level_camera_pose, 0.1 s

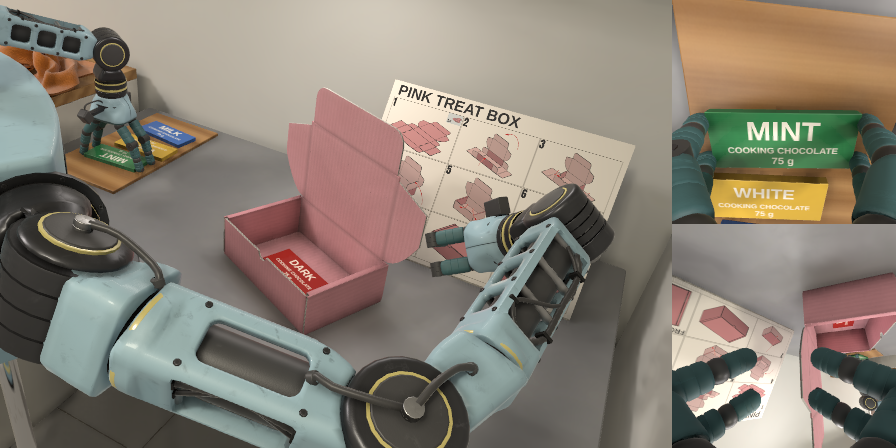R 220 463 677, -25 68 69, -94 0 -35, 37, tips 19 -26 111, 19 26 111, -19 27 111, -19 -26 110. L -386 613 1142, 0 100 0, -93 0 37, 112, tips 19 68 130, 19 -69 130, -19 -69 129, -19 67 130. Base. Camera 633, 6 54 84, 99 -11 0
R555616419475568569406500465037t500500500i500500500m500500500r500500500 L403653535500600500407500537112t500500500i500500500m500500500r500500500 B500500500

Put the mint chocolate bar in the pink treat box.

R555616419475568569406500465036r500499500 L403651535500600500407500537105t500483505i500527506m500526506r500473506
